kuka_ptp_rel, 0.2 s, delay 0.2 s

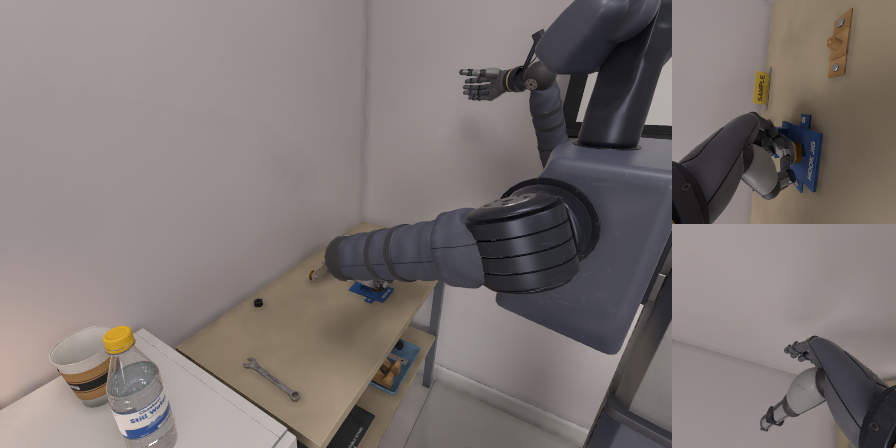R joints 55 61 3 129 37 -95 138, 495 -407 611, 95 30 7, 31 -91 -26, 96, tips 15 -12 123, 21 106 124, 4 106 125, -13 107 122, -28 104 102. L joints 65 2 -104 89 17 -91 64, 513 -38 28, 25 49 -83, -92 40 -4, 4, tips 18 -32 106, 19 -58 108, 6 -44 73, -10 -41 65, -21 -39 59. Torso joints 703. Base. Camera -45 624 603, 68 -62 -39, -67 -74 -1

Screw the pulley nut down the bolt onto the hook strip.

R: PTP_REL {A1 -0.23, A2 0.03, A3 0.23, A4 -0.05, A5 0.05, A6 0.11, A7 -0.06}
L: PTP_REL {A1 4.41, A2 6.84, A3 -4.09, A4 2.55, A5 -0.58, A6 23.31, A7 -12.50}
L: GRIP(0.1)
L: SET_thumb({thumb_x 0.2, thumb_y -1.5, thumb_z 1.1})
L: SET_middle({middle_x 0.1, middle_y -0.1, middle_z -2.8})
L: SET_ring({ring_x 0.0, ring_y 0.0, ring_z -1.9})
L: SET_little({little_x 0.1, little_y -0.4, little_z -1.1})
